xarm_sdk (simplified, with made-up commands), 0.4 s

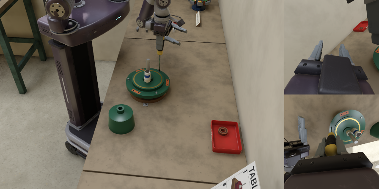R 408 54 217, -1 -1 -100, 36 -93 0, 30. L 449 173 214, 100 -4 -7, -7 -76 -65, 56. Base. Camera 1014 -917 944, -44 60 -67, 81 59 -1
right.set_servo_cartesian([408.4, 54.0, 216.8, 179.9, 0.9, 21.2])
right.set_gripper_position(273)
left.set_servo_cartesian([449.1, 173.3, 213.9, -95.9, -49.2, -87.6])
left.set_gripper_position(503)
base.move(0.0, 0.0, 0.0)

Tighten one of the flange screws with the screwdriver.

right.set_servo_cartesian([408.7, 53.9, 213.4, 179.9, 1.1, 15.6])
right.set_gripper_position(186)
left.set_servo_cartesian([449.5, 173.2, 213.7, -96.0, -49.2, -87.5])
base.move(-0.1, 0.0, 0.0)
